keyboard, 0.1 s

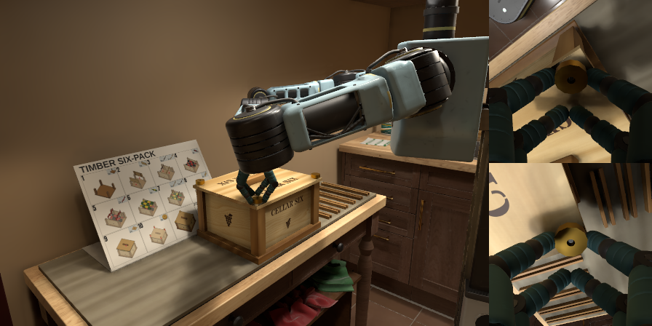R 58 336 1224, 7 100 3, -42 0 91, 21, tips 18 -18 131, 19 19 131, -19 7 127, -19 -6 127. L 19 337 881, -1 100 8, -98 0 -19, 21, tips 19 19 130, 19 -18 131, -19 -9 128, -19 7 127. Base. Camera 533, -1 27 96, 100 3 0

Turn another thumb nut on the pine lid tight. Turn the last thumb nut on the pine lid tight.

R> a1 s4 e12 x15 L> d3 s1 e12 x15 thumb 0 -1 -1 index 0 1 -1 middle 0 1 -1 ring 0 -1 -1
